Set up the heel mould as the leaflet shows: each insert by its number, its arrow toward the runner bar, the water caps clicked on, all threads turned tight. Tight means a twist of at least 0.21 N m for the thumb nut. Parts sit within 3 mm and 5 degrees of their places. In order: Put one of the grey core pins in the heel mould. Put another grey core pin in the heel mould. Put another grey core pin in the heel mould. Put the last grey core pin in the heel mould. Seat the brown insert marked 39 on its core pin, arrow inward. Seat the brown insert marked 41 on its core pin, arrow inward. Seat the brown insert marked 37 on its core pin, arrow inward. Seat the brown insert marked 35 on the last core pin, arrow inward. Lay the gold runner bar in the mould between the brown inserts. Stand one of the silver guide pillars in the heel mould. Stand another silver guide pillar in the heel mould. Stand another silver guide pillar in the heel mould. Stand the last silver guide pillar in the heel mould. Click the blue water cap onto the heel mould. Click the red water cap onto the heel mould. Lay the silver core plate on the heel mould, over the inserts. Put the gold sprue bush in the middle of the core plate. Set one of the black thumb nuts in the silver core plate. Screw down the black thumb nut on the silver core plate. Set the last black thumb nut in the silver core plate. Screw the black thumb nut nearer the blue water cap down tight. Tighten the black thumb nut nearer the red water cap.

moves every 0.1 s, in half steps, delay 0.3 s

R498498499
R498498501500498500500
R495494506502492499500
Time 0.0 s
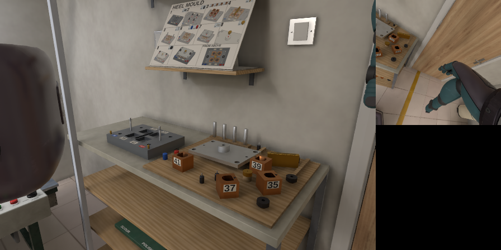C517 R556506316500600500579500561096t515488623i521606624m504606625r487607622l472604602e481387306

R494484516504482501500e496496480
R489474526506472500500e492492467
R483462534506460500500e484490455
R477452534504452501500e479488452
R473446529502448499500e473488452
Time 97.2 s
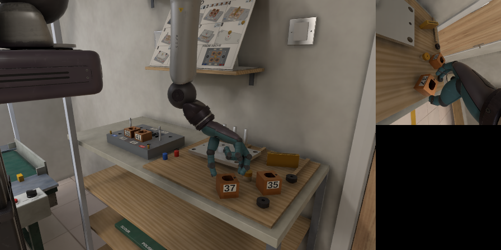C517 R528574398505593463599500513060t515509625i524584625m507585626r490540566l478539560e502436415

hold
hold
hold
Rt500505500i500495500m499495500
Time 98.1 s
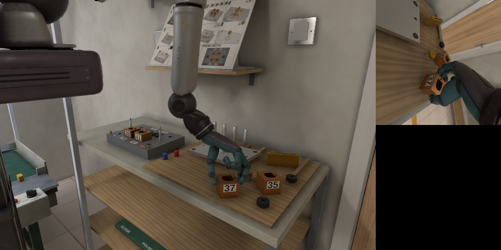C517 R528579398505593463599500513053t515512625i524580625m506581626r490540566l478539560e505443416

Rt500500499i500499500m500498499
Rt501514498i499494499m500493497r500501499l501500498
Rt502527494i498487497m500487495r500500497l501500497
Rt503536490i498482496m499482494
Rr500500497l501500497
R498498499t503535490i498481496m499481494r500500497
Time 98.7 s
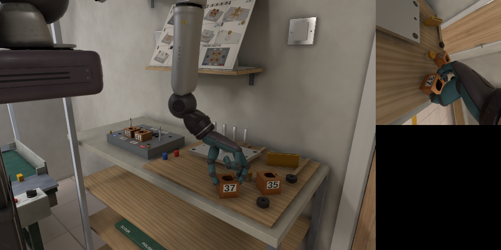C517 R528579398505593463599500513046t515516624i524576625m506576625r490540565l479539559e505443416

Rl501501497
Rr500500497
Rl500500498
Rr500501497l500500498
R496494501
R491474511500492500500
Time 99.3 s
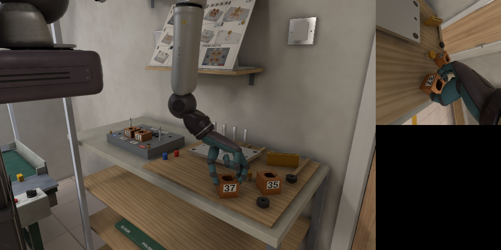C517 R528579398505593463599500513044t515517624i523576625m506576625r490540560l479540554e505443416

R481450527500482500500r500501498l500501499
R463436557501460498500
R443432588501442498500
R428438607503428497500
R424444615504422499500t501536489r500502499l500501499e456456526
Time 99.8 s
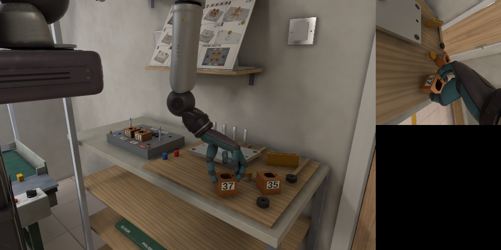C517 R527577400506593463599500516044t516516624i523575625m506575625r490541558l479540552e504440416

R422448615504420499500e458460521
R424452615502420501500e459460516
R424454617502420501500e458460515
R424456617502420501500e457460511
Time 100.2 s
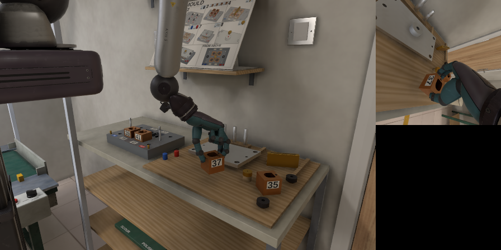C517 R518567415519593468587499549044t516516624i523575625m506575625r490542556l478541551e497432420

R422458615504420501500t500536489r499500500
R422460617504418501500
R424462617502418501500
R424466617502416501500
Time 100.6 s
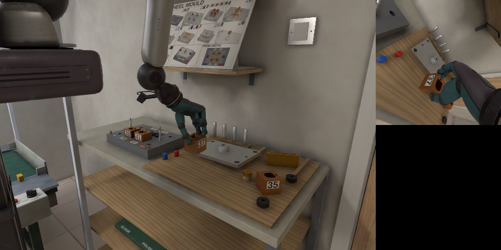C517 R506561434531593481557498582044t516516624i523575625m506575625r490543556l478542551e490425423

R424470617503416503500
R427474618503416503500
R427478618503416503500
R429480619503416503500
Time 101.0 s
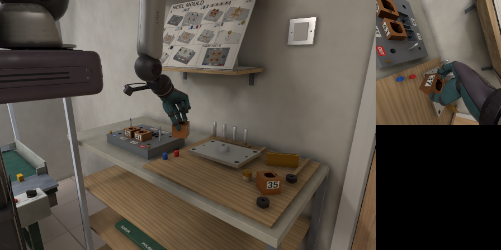C517 R493555454535594497515498599044t515516624i523575625m506575625r490543556l478542551e484419424

R431484617503418503500
R433490612501422504500
R442504599501430502500e601596453
R452518585502440501500e625642436
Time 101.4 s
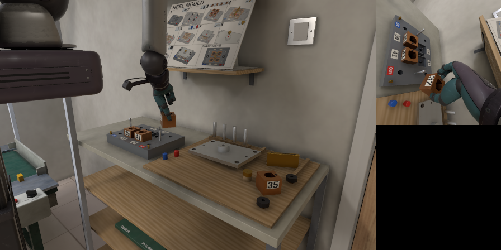C517 R480553474531594514469496595044t515516624i523575625m506575625r490543556l478542551e484418423

R473534564504458501500e617660438
R488546543504474501500
R499556523
R497560509502494499500
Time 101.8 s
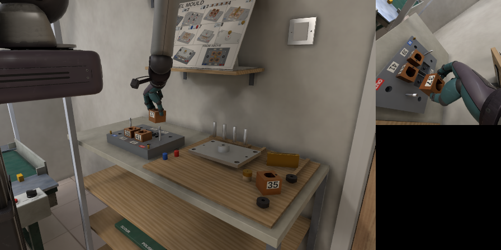C517 R468554490521595524433496574044t515516624i523575625m506575625r490543556l478542551e497430417

R498550501
R498538499e500536515
R499522496e500524508
R499512496e500518506
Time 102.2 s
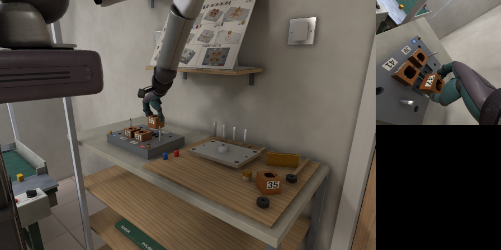C517 R467563497518595527425495566044t515516624i523575625m506575625r490543556l478542551e508449414

R499504496e499508504
Re499504502
Re500504500
Re501504498
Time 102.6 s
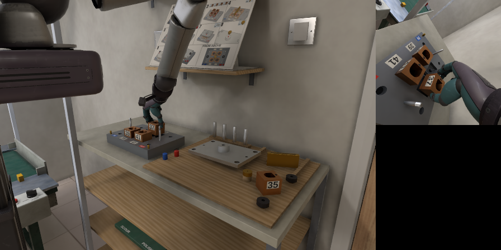C517 R467569497518594528424495565044t515516624i523575625m506575625r490543556l478542551e508454416

Rt500536489i499482496m500482495e500502500
Re500502500
Re500502500
Re500504500
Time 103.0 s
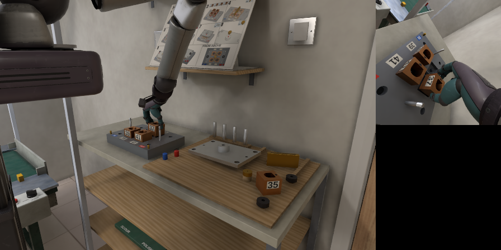C517 R467570497518594528424495565044t515516624i523575625m506575625r490543556l478542551e508454416

Re500504500
Re500504500
Rt504535490m499481494e501502498
Re501502498
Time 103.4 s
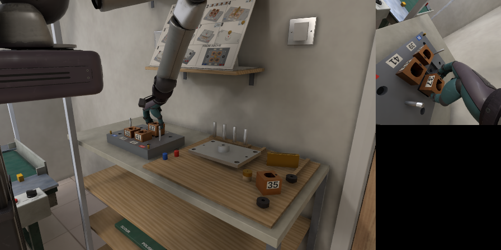C517 R467570497518594528424495565044t513517624i525575625m507576626r490543556l478542551e508454416

Re500502500
Re500502500
Re500502500
R496496495501502502500e491494513
R494498493503506503500t504536490e464464546
R498496492505510503500e446446564
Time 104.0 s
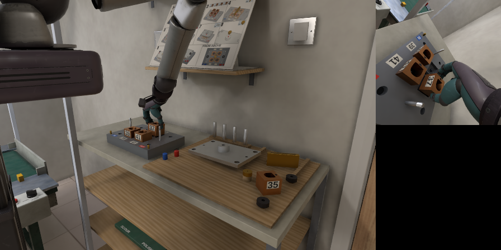C517 R467570497518594528424495565044t514516624i525575625m507576626r490543556l478542551e508454416

R501496496
R503496497502506499500
R508498498
R507496496
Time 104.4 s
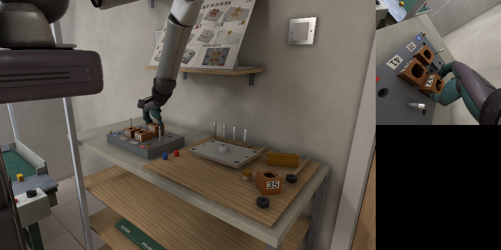C517 R466571496517594528426493567044t515516624i525575625m507575626r490543556l478542551e504450421

R501498496500500494500
R494500495501500489500
R493502496500500487500
R493504496500500487500
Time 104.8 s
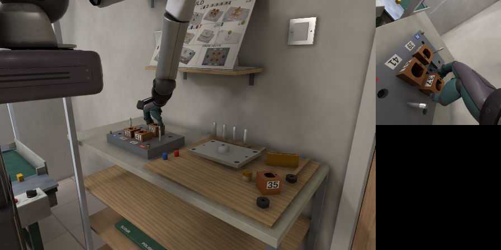C517 R467571496518594529428493569044t515516625i525575625m507575626r490543556l478542551e501448424

R494508495
R497514497t505536489m498481493
R499516496
R499518496
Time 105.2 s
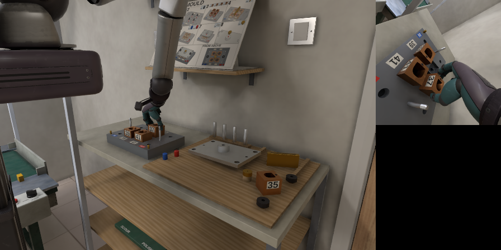C517 R467572496523593529427497569044t514517624i525575625m507576626r490543556l478542551e494444431

hold
hold
hold
R500496494
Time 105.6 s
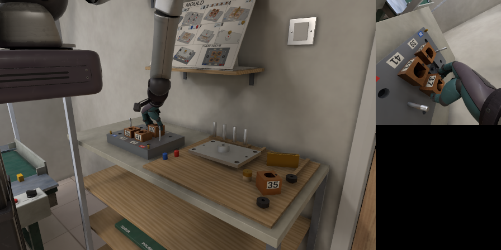C517 R466572497525592529427498569044t513516624i524574625m506575626r490543556l478542551e492443433

R500480494
R500474494505500503500t505536490
R500474494510498505500
R500480494512498505500
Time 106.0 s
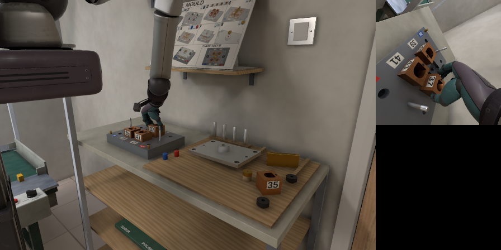C517 R466572496525592529427498569044t513516624i524574625m506575626r490543556l478542551e492443433

R501490496
R499498496
R498498499502500501500t501536489
hold
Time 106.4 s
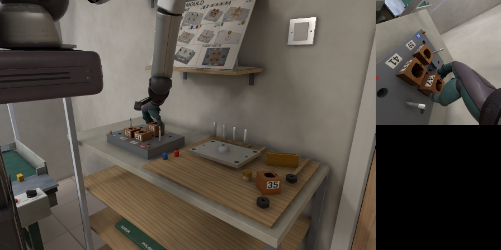C517 R467570496523592533427494568044t515516624i524575625m506575625r490543556l478542551e494442430

hold
hold
hold
Rt500536489m500482494
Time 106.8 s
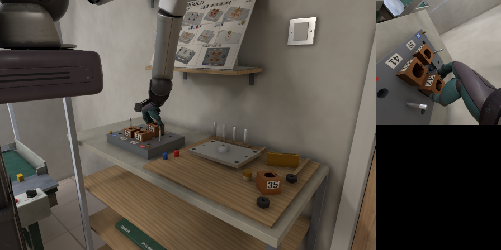C517 R466570496522591534427493568044t515516624i524575625m506575626r490543556l478542551e495443430

hold
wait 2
R498496499493496504500
R500496500489492503500
R504498501
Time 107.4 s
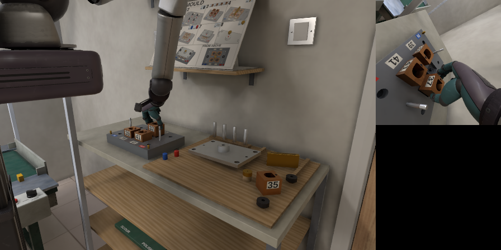C517 R466570496522591534427492568044t514516624i525574625m507575626r490543556l478542551e495444430

R506498498494496500500
R506498498
R505498496e514512485
R501498496501500496500e495500506
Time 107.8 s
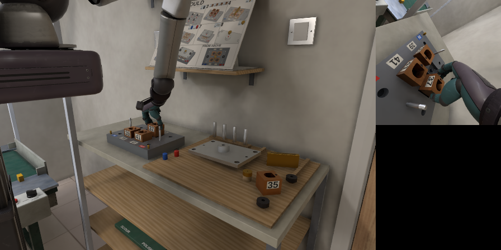C517 R466571496520593530425494566044t513516624i525574625m507575626r490543556l478542551e498446427

R499500496502500491500
R493502498501500489500
R493504498500500487500
R494506495
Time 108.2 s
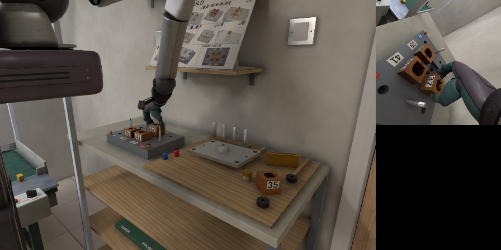C517 R467571496520594529425496566044t513516624i525574625m507575626r490543556l478542551e500447425

R494510495
R497510497
R499508496
hold
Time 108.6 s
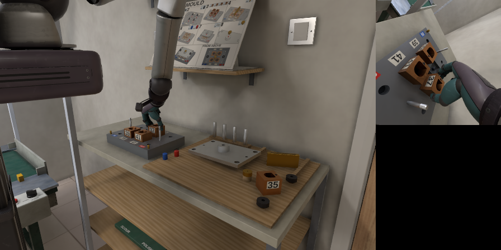C517 R466573497525592530425500566044t514516624i524575625m507575626r490543556l478542551e493444432

hold
hold
R499500498t500519496i499491498m499490497
Rt501500500i500499500m500499500
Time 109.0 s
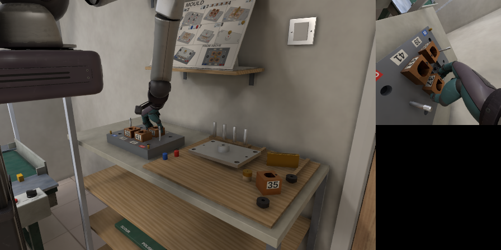C517 R466575496526592530425500566044t514516624i524575625m507575626r490543556l478542551e492445434

Rt500498500i500502500m500502500
Rt500497500i500505500m500505500
Rt500494500i500509500m500509500r500499502l500499501
Rt500495500i499507500m500506500r501497503l501497503
Rt500498500i499503500r500499505l501498505
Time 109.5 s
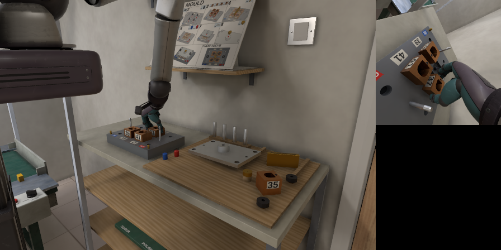C517 R466575497526592530425500566047t515513624i525576625m507576626r490543556l478542551e492445434

Rt500501500m500500499r500499503
Rt501502500i500499500r500501505
Rm500499500r500499505l500501503
R501482496t500501500r500499505
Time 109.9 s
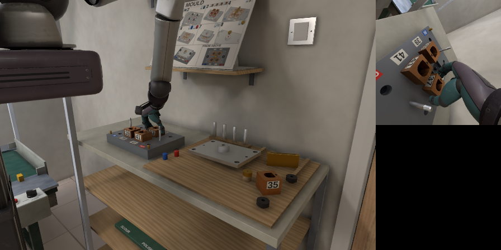C517 R466575497526592530425500566060t514509624i524583625m507583626r490541559l479539554e492445434

R501452496t500501500l500500502
R515432481498504501500l500500501
R541430454497510503500l500500501
R566450426493516506500l501500501
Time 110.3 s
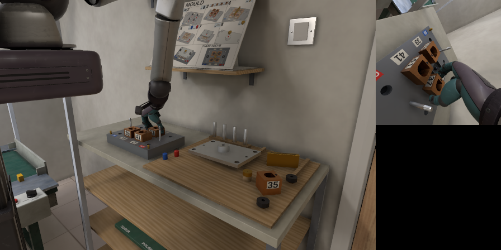C517 R466575496526592530425500566057t515510624i524583625m507582625r490540565l478540558e492445433

R585472408492518509500
R594490397492520509500
R598498394493522511500
R600502393493524511500e570522350
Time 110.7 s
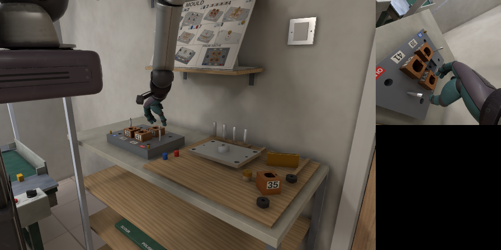C517 R471565491526593527427500569056t515511624i524583625m507582626r490540566l478540559e496436425

R601502391493524511500e541502385
R601502391493524511500e509476433
R599502391493522511500e489460472
R597504392491522511500e486462488
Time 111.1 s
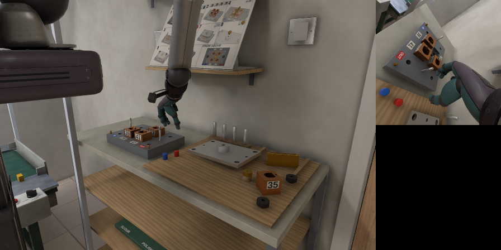C517 R487564475524595520436500577056t515511624i524583625m507582626r490540566l479540559e508437403

R599502391491522513500e488470489
R599502391493522512500
R601502391493524512500
R601504391493524512500
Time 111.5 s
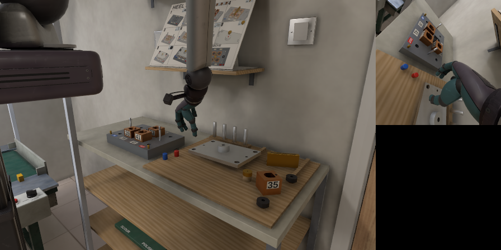C517 R504564458521597513447500585056t515511624i524583625m507582626r490540566l479540559e509433394

R601504391493524512500
R601504391495522512500e512514476
R599502391495522512500e516522470
R601502391495522512500
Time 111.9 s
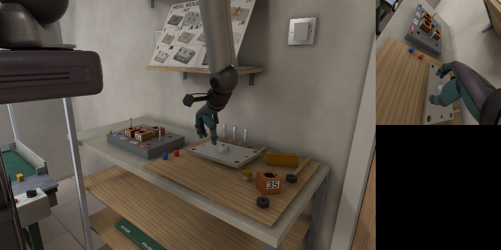C517 R520565440515599507458500591056t515511624i524583625m507582626r490540566l479540559e509431391

R601502391495522512500
R599504391495524512500
R599504391497522511500e522548462
R585514406499520511500
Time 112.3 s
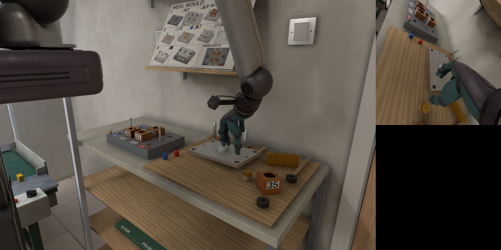C517 R537566423509600503470500595056t515511624i524583625m507582626r490540566l479540559e511433387

R561528432498514507500
R534534461499508504500
hold
R505512494
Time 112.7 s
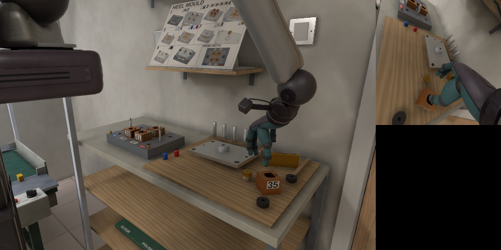C517 R553567406502600501482500598056t515511624i524583625m507582626r490540566l479540559e515441382

hold
hold
hold
hold
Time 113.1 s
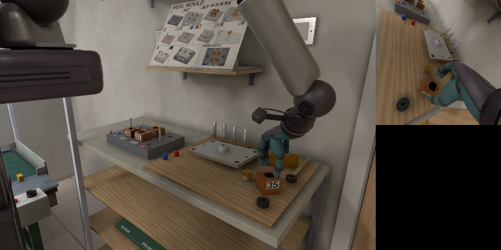C517 R558571401499600500485500599056t515511624i524583625m507582626r490540566l479540559e517447380

hold
R496498501
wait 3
R496514501t500497500i500503500m500503500
R494530500500502500500
R494540500
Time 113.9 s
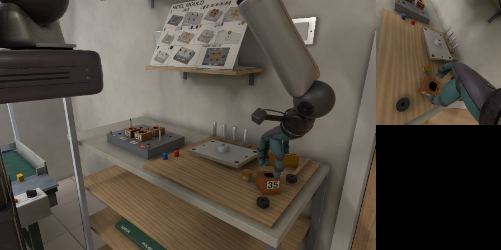C517 R558572402500600500485500599056t515511624i524583625m507582626r490540566l479540559e517447380

R495536497t500499500
R498522499
R498510499499500498500
hold
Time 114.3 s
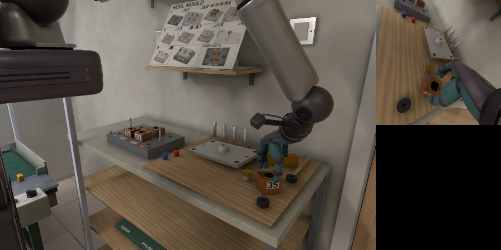C517 R557575402500600500486500599061t515509624i524585625m507585626r490540566l479540559e517450380

R498500501
hold
hold
Rt500505500i500495500m500495500
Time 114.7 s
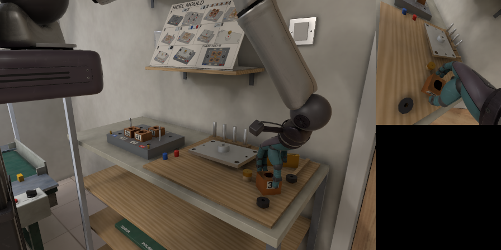C517 R557578402500600500486500599062t515508624i524585625m507585626r490540566l479540559e518452380

hold
Rt500505500m500495500
Rt500504500i500495500m500495500
Rt500504500i500495500m500494500
Rt500504500i500495500m500494500
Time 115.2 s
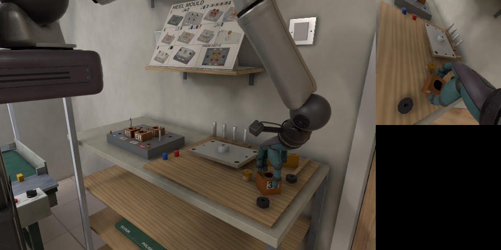C517 R557578402500600500486500599055t515511624i524582626m507582626r490540566l479540559e518452380

Rt500499500i500495500m500499500
Rt501512498i499494499m499494498r500500499l500500499
Rt502526495i499488498m499488496r500500497l500500498
Rt503537490i498483496m499482494
Rt503535490r500500497l501500498
Rt503536489i498481496m499481494r500500497l501500498
